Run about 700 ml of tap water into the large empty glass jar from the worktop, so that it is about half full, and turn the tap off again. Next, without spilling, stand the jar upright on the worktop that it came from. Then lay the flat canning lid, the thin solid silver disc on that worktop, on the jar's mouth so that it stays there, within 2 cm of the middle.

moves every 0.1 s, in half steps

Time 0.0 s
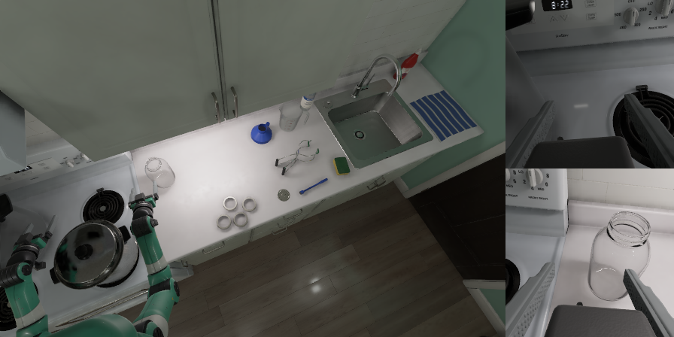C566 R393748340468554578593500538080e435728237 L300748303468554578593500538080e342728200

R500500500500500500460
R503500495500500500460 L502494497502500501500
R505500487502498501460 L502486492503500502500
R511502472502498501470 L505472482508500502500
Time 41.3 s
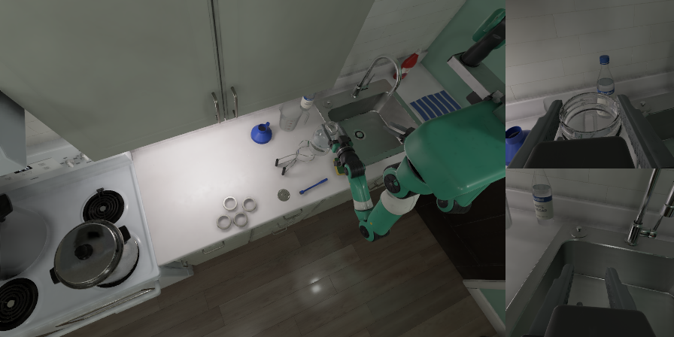C566 R679750424453541578586500552036e710724317 L593721404482521596598500519062e626728292

B477569500
B477570500
B477570500
B477570500
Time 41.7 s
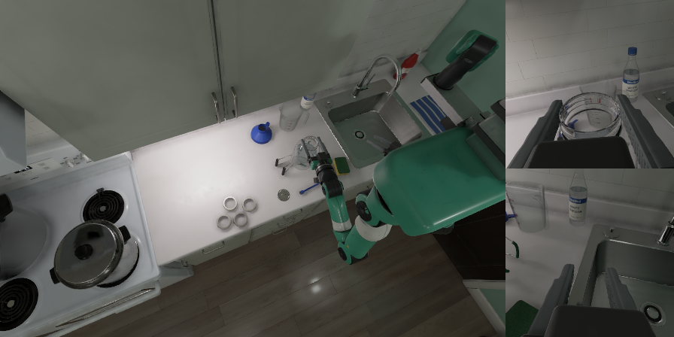C566 R655750404453541578586500552036e686724297 L568721384482521596598501518062e601728273

B477568500
B478567499
B479564499
B480561500
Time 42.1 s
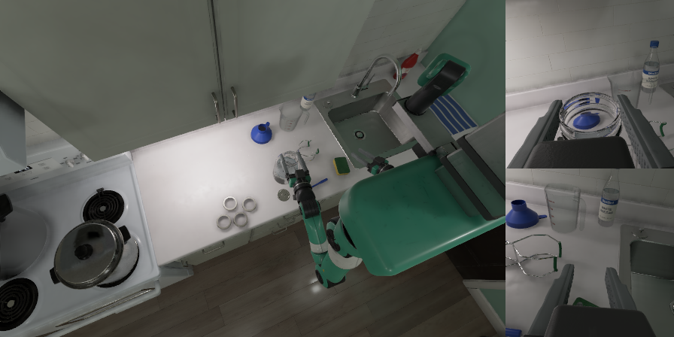C566 R632750385453541578586500551036e662724278 L545721365482521596598501518062e578728254

B481557500
B482553500
L500494500 B484549500
B486544500
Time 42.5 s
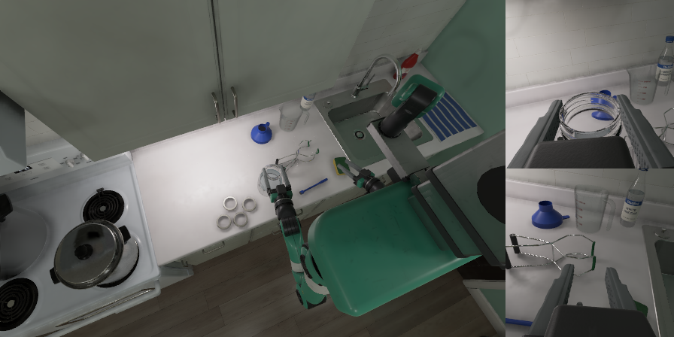C566 R614750370453541578586500551036e643724263 L527722351482521596598501518062e559728238

B488538500
B489532500
B491525500
B494519500
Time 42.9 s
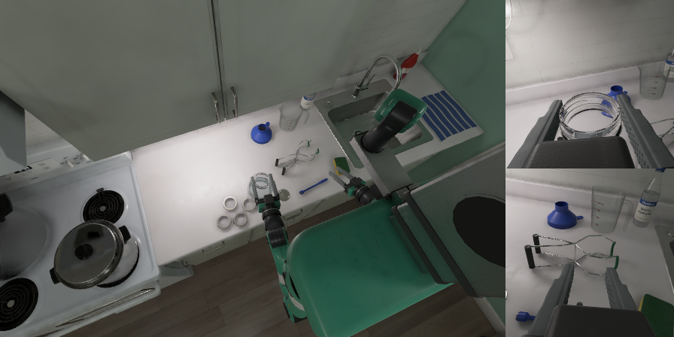C566 R603750362453541578586500551036e632724253 L517722342482522596598501518062e547728229

B496512500
B498506500
hold
hold
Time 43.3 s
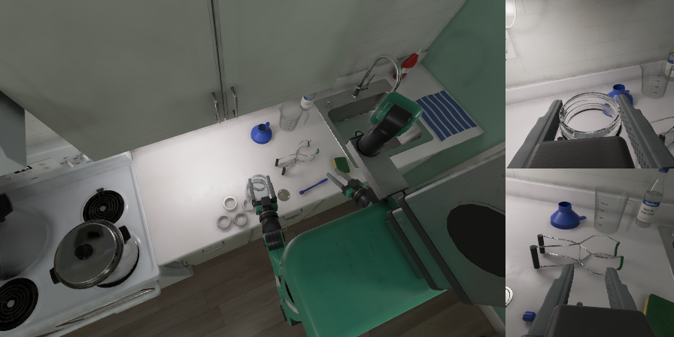C566 R601750360453541578586500551036e629724251 L515722341482521596598500518062e544728227

hold
hold
R492504498498498499540 L498496508
R485510494498496499540 L495498518502502501500
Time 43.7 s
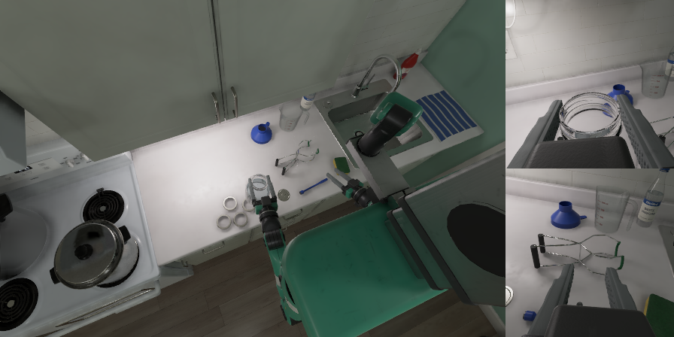C566 R601750360453542578585500552038e629724251 L515722341482521596598501518062e544728227

R472520489496494495540 L490500534502504501500
R461530483494490494535 L484502544502506501500
R445540476492486493500 L481504558500508500500
R434548470489484491500 L478506572500510500500
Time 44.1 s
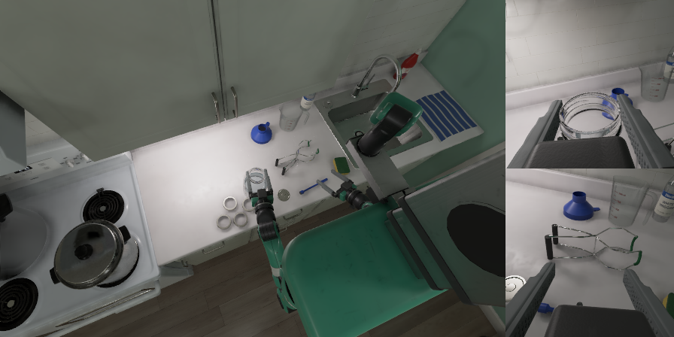C566 R593756357449546573582499558080e635724252 L512723350486521597599500514062e542730235

R422556463488482489500 L474510587500512500500
R415562459486480488500 L471514596500512500500
R409568458486478488500 L469516600500512500500
R409568458485476487500 L470520598500512500500
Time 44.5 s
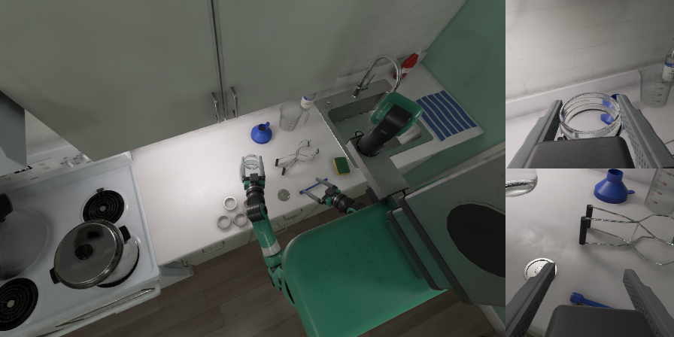C566 R577768349445556562574498567080e645726260 L508727368494520598600500506062e535732252

R415564459485478489500 L472528590499510502500
R423556461485480489500 L476536580499508502500
R438548468489484491500 L480542569500506500500
R450538474491486492500 L483546559498506499500
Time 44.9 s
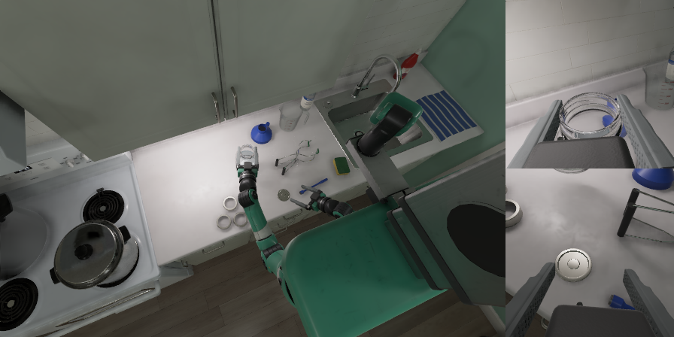C566 R564778343443564551565499576080e645729271 L503734383499520598600501501062e529729266

R464528482491490495500 L487548548
R473518487493492496500 L488550537
R486510492 L493544526500500500500
L495538518
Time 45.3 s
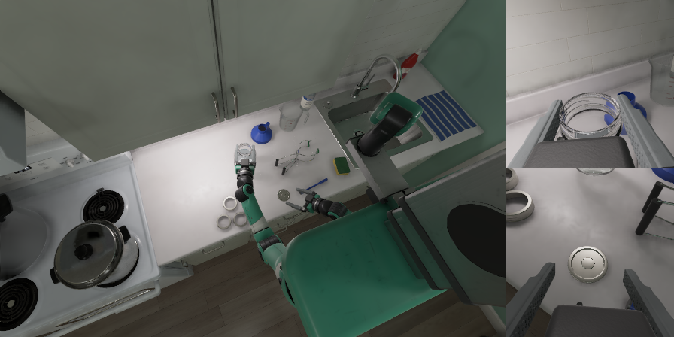C566 R560782340442567546562500578080e642730274 L501744390500520598600501500062e526727273

L498526512
L498518508
L500510504
L499504502
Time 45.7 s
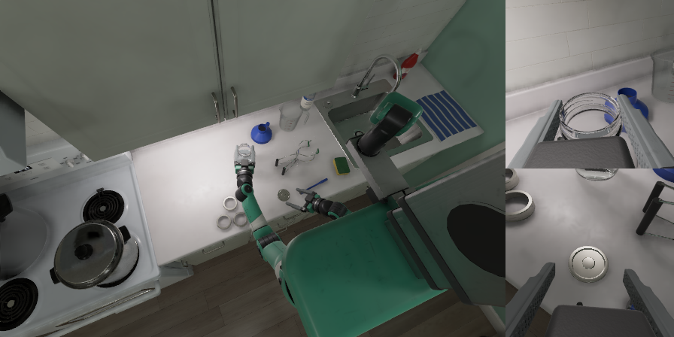C566 R560782340442567546562500578080e642730274 L501747391500521598600500500062e525726275

R499500502
hold
hold
hold
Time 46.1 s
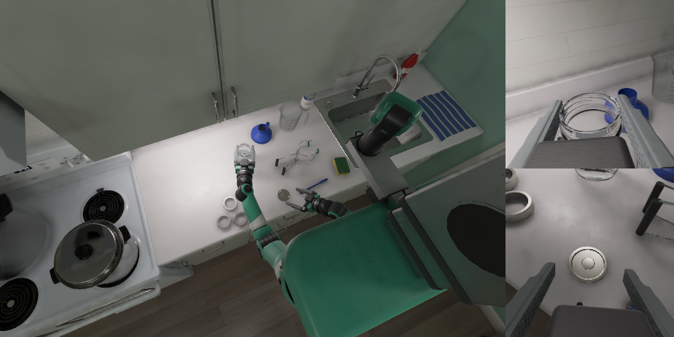C566 R560782341442567546562500579080e642730274 L501747391500521598600500500062e525726275

hold
R501500498
hold
hold
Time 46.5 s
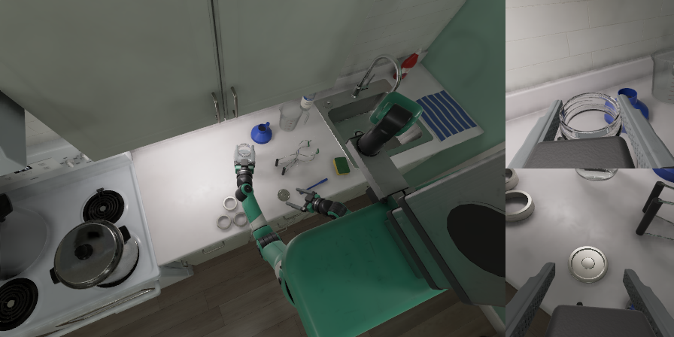C566 R560782341442567546562500579080e642730274 L501747391500521598600500500062e525726275

R501498498
hold
hold
R495506504 L501508498499500502518
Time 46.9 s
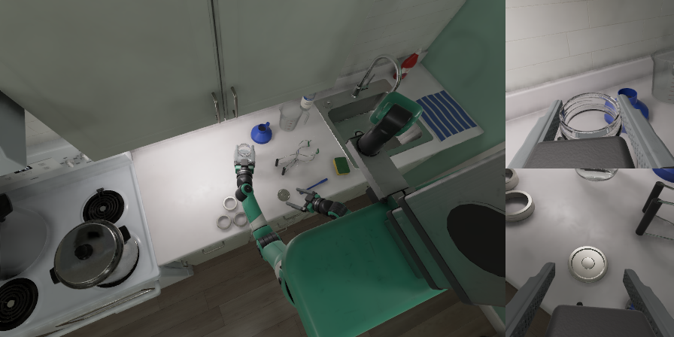C566 R560782340442567546562500579080e643730274 L501747391500521598600500500062e525726275

R489512508502500501500
R481522514
R473530519503500504500
R467536525
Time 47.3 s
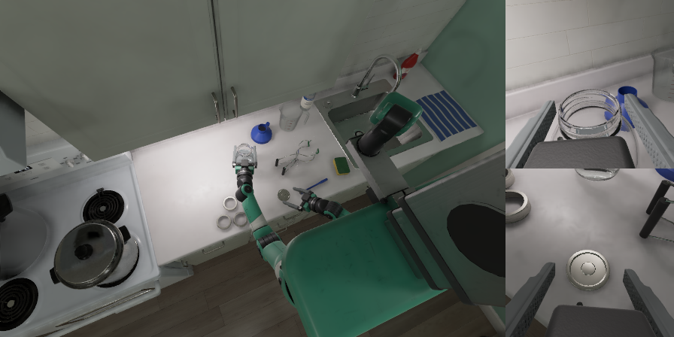C566 R556786343441566547562500579080e639731277 L501748391500521598600501500080e525726275

R468538524503500504500 L499498497
R476534519 L501498487
R484528512 L500498475
R493522505 L500498454
